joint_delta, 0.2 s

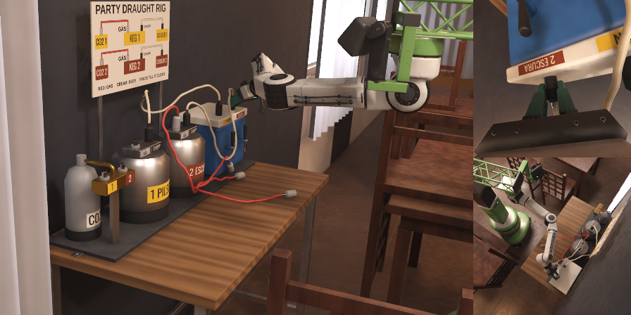R joints 11 81 79 72 -33 -62 -57, 886 -534 260, 70 -44 -56, 53 85 0, 23. Torso joints 426. Camera 591 1581 696, 12 -95 -29, -99 -14 6

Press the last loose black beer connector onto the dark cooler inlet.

R500500500500501500500515
